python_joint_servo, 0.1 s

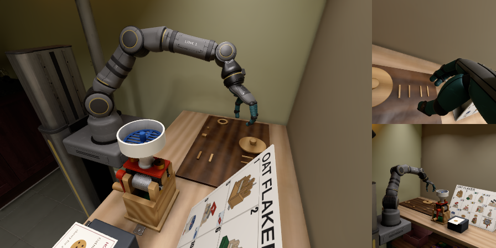R joints -41 34 -36 75 -12 54 59, 598 75 167, 0 0 -100, 77 -64 0, 43, tips 12 11 104, 18 67 106, 3 67 105. Torso joints 528. Base. Camera 602 -468 453, -31 80 -51, 94 35 -2
arm.servo_j([-0.709, 0.592, -0.630, 1.307, -0.216, 0.939, 1.025])
arm.gripper.move(0.043)
arm.move_thumb(0.012, 0.011, 0.104)
arm.move_index(0.018, 0.067, 0.106)
arm.move_middle(0.003, 0.067, 0.105)
torso.move(0.528)
base.move(0.000, 0.000, 0.000)

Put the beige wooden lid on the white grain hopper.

arm.servo_j([-0.652, 0.764, -0.537, 1.162, -0.160, 0.859, 0.967])
